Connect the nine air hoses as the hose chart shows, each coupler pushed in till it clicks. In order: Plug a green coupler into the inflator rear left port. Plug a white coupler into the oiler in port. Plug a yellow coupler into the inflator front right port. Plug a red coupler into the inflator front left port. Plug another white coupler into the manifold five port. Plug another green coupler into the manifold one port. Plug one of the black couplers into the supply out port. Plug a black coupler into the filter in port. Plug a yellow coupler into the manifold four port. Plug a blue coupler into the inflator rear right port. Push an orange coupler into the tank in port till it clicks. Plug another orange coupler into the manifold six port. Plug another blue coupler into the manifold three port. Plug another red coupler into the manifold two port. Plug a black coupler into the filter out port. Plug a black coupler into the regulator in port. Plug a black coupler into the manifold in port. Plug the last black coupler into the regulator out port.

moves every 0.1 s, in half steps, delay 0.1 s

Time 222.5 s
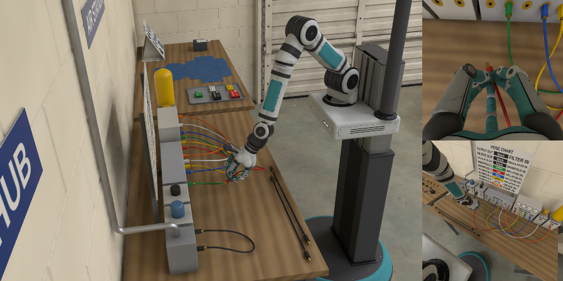C529 R508756622444583497561544566006t500489640i511495643m509507642r491506642l489495643e582612648

R441510575485540534500
R434516562479536536500
R431522547475530534500
R431526528476520528500
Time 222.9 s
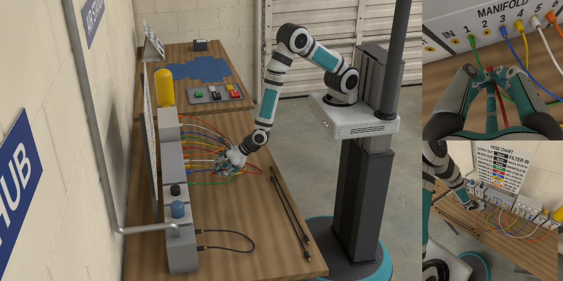C529 R494758637426567506563566542006t500489640i511495643m509507642r491506642l490495643e574619649

R436528515480512521500
R448524504489506513500
R461520501
R477512499
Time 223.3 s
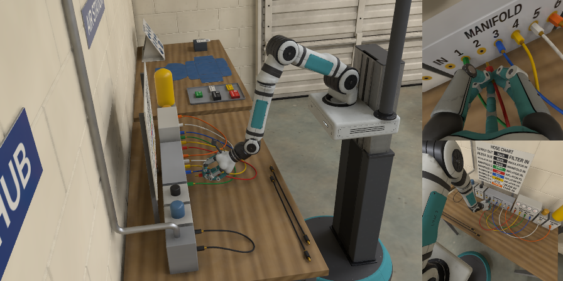C529 R481763639418558505556578528006t500489640i511495643m509507642r491506642l490495643e564630650

R488506501
hold
R498498502
hold
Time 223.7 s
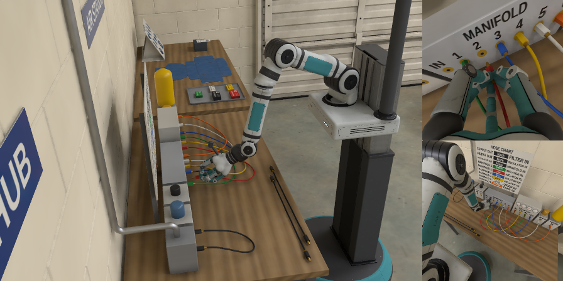C529 R478765638418557505556578529006t500489640i511495643m509507642r491506642l490495643e563633650

R500498502
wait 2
R494496501497500507500
R486494501494498512500
R484494500495498513500
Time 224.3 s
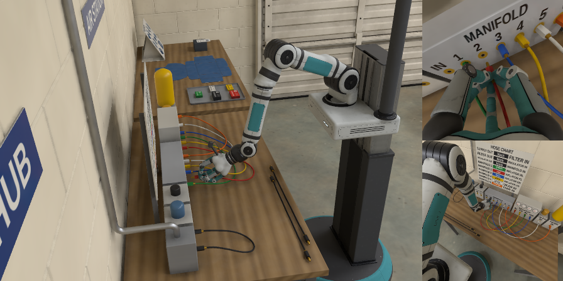C529 R477764638417555504554580528006t500489640i511495643m509507642r491506642l490495643e562634650

R484496500497498513500
R487500499498498509500
R490500500
R492502500
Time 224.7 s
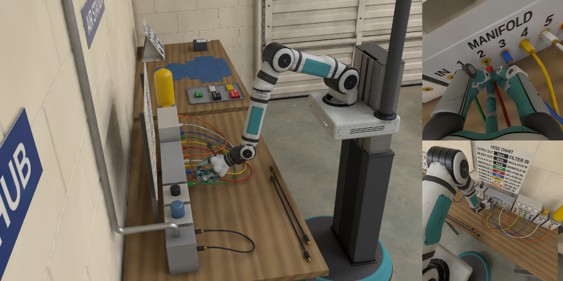C529 R473764638413549502548584527006t500489640i511495643m509507642r491506642l490495643e560637650

R496504499
R498504500
R498502500
R496498501
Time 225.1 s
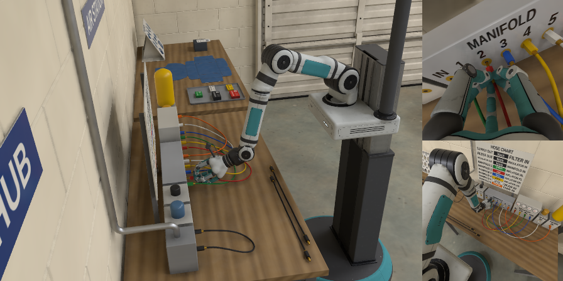C529 R472765637413549502548584527006t500489640i511495643m509507642r491506642l490495643e560639650

R494496501
R492496502
R492496500
R492496502
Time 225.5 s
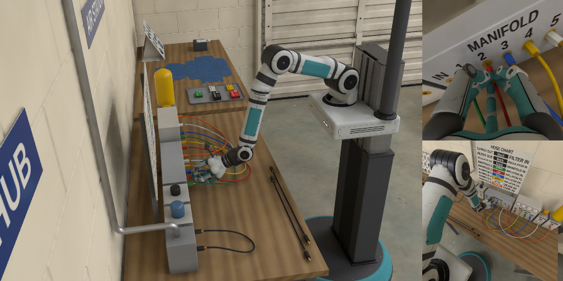C529 R471765637413549502548584527006t500490640i511495643m509507642r491507642l490496643e559639651

hold
hold
hold
R492498500
R484498500
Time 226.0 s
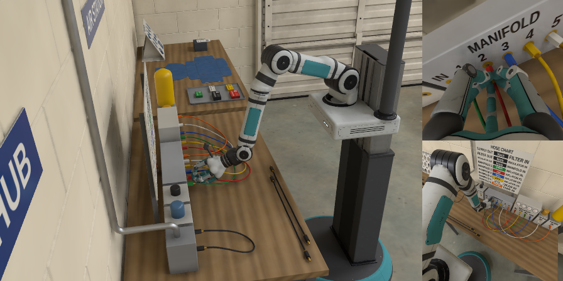C529 R470765637413549502548584527006t500490640i511495643m509507642r491507642l490496643e559640651

R481496498
R477496497
R473494498
R472494496
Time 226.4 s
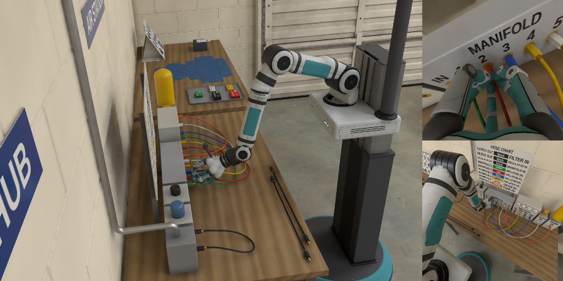C529 R469765637413549502548583527006t500490640i511496643m509507642r491507642l490496643e559640651

R472494496
hold
R479494499
hold
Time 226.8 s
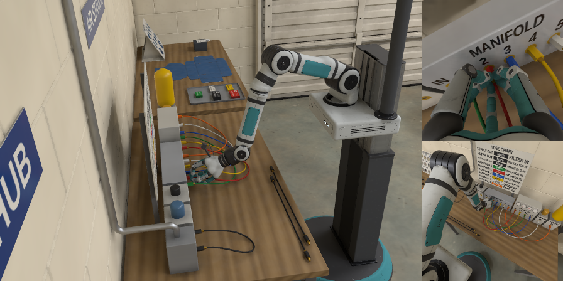C529 R468765637413550502549583527006t500490640i511496643m509507642r491507642l490496643e559640651

hold
R490496500499500504500t500513491i472510476m480478477r519478477l527510476
R502496502t500500499i488504490m490492491r509492491l511504490
R507496503t500486505i509498501m503510502r496510502l490497501
R511494504t500481506i518495503m509517504r491517504l482495503
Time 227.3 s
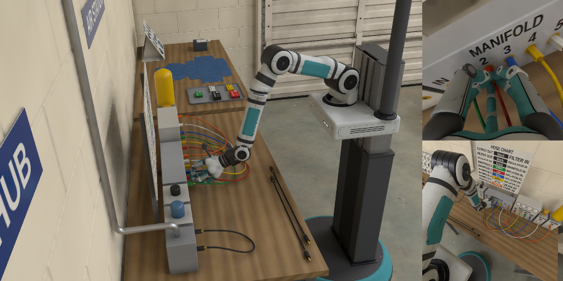C529 R468765637413549502548584526007t500488640i511495643m509507642r491507642l489495643e559640651

R528482506t500482506i520495505m510519505r490519505l480495505
R543464507t500491502i513496503m507513503r493513503l487496503
R556442510499498496500t500497501i505499501m502505501r498505501l495499501
R565430508500494490500i500500501m500501500l500500501
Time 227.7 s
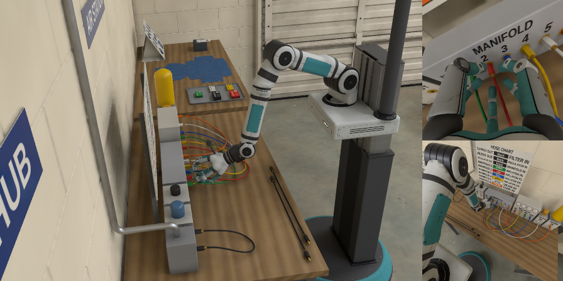C529 R474760637413549502547584527045t500470646i529491647m518525647r482525646l471491646e561635651

R575428489500486482500i499500500m500499500r501499500l501500500
R584436462499478476500l501500500
R585458433500472471500m500499500r500499500
R583484413503468470500
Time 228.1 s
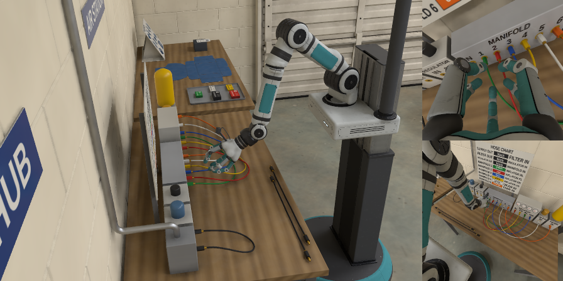C529 R489747634419558493554578531045t500469647i529491647m518525647r482525646l471491647e574616654

R578498404506464472500
R576502402506462474500
R576504402506464474500
R578504400509464475500
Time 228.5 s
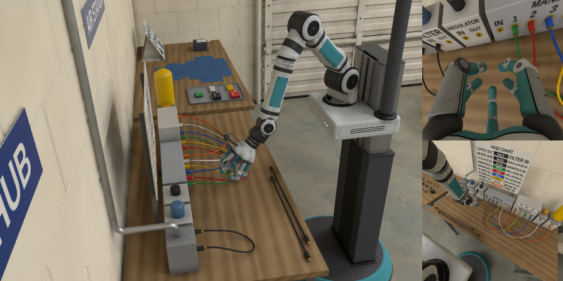C529 R508746611438575476558564550045t500469647i528491647m518525647r482524646l471491647e584609651

R577502398511462477500
R575502399512460479500
R576502401510460479500
R573502399510462481500
